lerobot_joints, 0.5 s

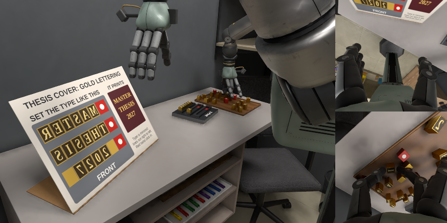R joints -19 112 -23 80 -52 30 -40, 336 -708 884, -4 4 -100, -61 79 6, 24, tips 0 -21 145, 23 102 129, 0 20 146, -23 99 132. L joints 145 20 -108 113 -71 48 -87, 408 51 1179, 0 0 -100, 0 -100 0, 126, tips 0 76 145, 23 -74 147, 0 -74 147, -23 -74 147. Torso joints 718. Base. Camera 147 613 1316, 35 -85 -39, -92 -38 1
{"right_j1.pos": -19.2, "right_j2.pos": 111.8, "right_j3.pos": -23.4, "right_j4.pos": 79.5, "right_j5.pos": -52.2, "right_j6.pos": 29.7, "right_j7.pos": -40.0, "right_grip.pos": 19, "right_thumb_x.pos": 0.0, "right_thumb_y.pos": -21.2, "right_thumb_z.pos": 144.6, "right_index_x.pos": 23.0, "right_index_y.pos": 102.5, "right_index_z.pos": 129.2, "right_middle_x.pos": 0.0, "right_middle_y.pos": 20.1, "right_middle_z.pos": 146.2, "right_ring_x.pos": -23.0, "right_ring_y.pos": 98.9, "right_ring_z.pos": 132.4, "left_j1.pos": 145.1, "left_j2.pos": 19.8, "left_j3.pos": -108.3, "left_j4.pos": 112.9, "left_j5.pos": -70.6, "left_j6.pos": 48.1, "left_j7.pos": -87.0, "left_grip.pos": 100, "left_thumb_x.pos": 0.0, "left_thumb_y.pos": 75.7, "left_thumb_z.pos": 144.9, "left_index_x.pos": 23.0, "left_index_y.pos": -74.0, "left_index_z.pos": 146.6, "left_middle_x.pos": 0.0, "left_middle_y.pos": -74.0, "left_middle_z.pos": 146.6, "left_ring_x.pos": -23.0, "left_ring_y.pos": -74.0, "left_ring_z.pos": 146.6, "t1.pos": 718.1, "forward.pos": 0.0, "left.pos": 0.0, "turn_left.pos": 0.0}

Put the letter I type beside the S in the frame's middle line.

{"right_j1.pos": -19.0, "right_j2.pos": 111.8, "right_j3.pos": -23.6, "right_j4.pos": 79.6, "right_j5.pos": -52.2, "right_j6.pos": 29.6, "right_j7.pos": -40.0, "right_grip.pos": 1, "right_thumb_x.pos": 0.0, "right_thumb_y.pos": -12.8, "right_thumb_z.pos": 142.8, "right_index_x.pos": 23.0, "right_index_y.pos": 100.4, "right_index_z.pos": 131.2, "right_middle_x.pos": 0.0, "right_middle_y.pos": 7.8, "right_middle_z.pos": 143.5, "right_ring_x.pos": -23.0, "right_ring_y.pos": 100.4, "right_ring_z.pos": 131.3, "left_j1.pos": 145.1, "left_j2.pos": 19.8, "left_j3.pos": -108.2, "left_j4.pos": 112.9, "left_j5.pos": -70.6, "left_j6.pos": 48.1, "left_j7.pos": -87.0, "left_grip.pos": 100, "left_thumb_x.pos": 0.0, "left_thumb_y.pos": 75.7, "left_thumb_z.pos": 144.9, "left_index_x.pos": 23.0, "left_index_y.pos": -74.0, "left_index_z.pos": 146.6, "left_middle_x.pos": 0.0, "left_middle_y.pos": -74.0, "left_middle_z.pos": 146.6, "left_ring_x.pos": -23.0, "left_ring_y.pos": -74.0, "left_ring_z.pos": 146.6, "t1.pos": 718.1, "forward.pos": 0.0, "left.pos": 0.1, "turn_left.pos": 0.0}
